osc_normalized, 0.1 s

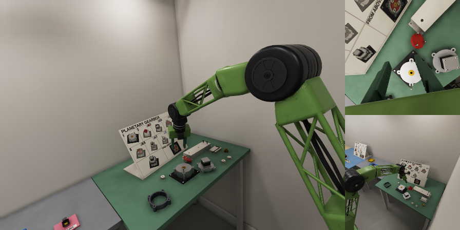R 886 -25 133, 31 -7 -95, -41 -91 -6, 54. Camera 187 437 548, 81 -52 -26, -56 -82 -11

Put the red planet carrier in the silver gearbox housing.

[0.001, -0.028, -0.011, 0.040, 0.007, -0.106, -0.42]
